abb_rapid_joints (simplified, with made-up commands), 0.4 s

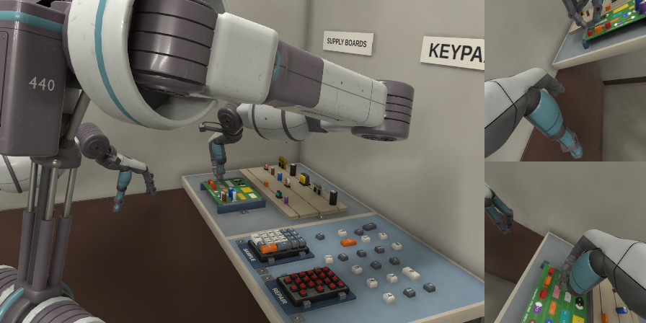R joints 87 26 -96 106 47 -51 42, 607 143 62, 0 2 -100, 64 77 1, 7, tips 22 38 153, 24 76 155, 9 55 79. L joints -14 37 6 135 20 -65 22, 425 339 -13, 5 2 -100, -100 2 -5, 119, tips 21 14 152, 30 -130 154, 6 -130 154. Torso joints 534. Base. Camera -409 -621 528, 79 52 -32, 56 -83 2
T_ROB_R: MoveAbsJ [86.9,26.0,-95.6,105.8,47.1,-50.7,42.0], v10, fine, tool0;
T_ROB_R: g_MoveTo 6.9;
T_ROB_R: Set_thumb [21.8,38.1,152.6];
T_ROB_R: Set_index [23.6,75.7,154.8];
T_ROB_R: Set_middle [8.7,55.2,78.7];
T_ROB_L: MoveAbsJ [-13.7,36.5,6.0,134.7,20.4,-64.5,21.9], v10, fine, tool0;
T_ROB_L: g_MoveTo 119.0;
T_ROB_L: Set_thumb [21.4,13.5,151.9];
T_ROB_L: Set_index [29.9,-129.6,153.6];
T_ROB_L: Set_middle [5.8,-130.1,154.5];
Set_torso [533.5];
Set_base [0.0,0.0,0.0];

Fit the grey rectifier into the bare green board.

T_ROB_R: MoveAbsJ [86.4,25.9,-95.7,105.4,46.7,-50.4,41.9], v20, fine, tool0;
T_ROB_R: g_MoveTo 0.0;
T_ROB_R: Set_thumb [22.5,46.1,150.6];
T_ROB_R: Set_index [24.7,67.3,152.6];
T_ROB_R: Set_middle [8.6,55.2,78.6];
T_ROB_L: Set_index [30.0,-129.6,153.6];
